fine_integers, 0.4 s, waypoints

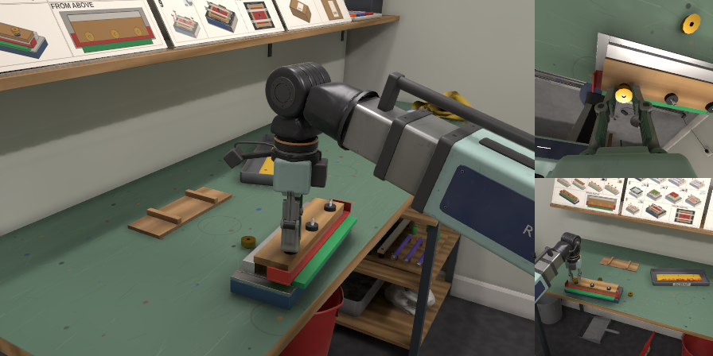R 566 -84 92, 0 0 -100, 35 -94 0, 25. Base. Camera 235 565 469, 47 -81 -36, -86 -51 3
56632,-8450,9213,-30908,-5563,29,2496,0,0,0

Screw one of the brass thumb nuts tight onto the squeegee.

56616,-8446,9222,-30955,-5305,27,4013,0,14,0
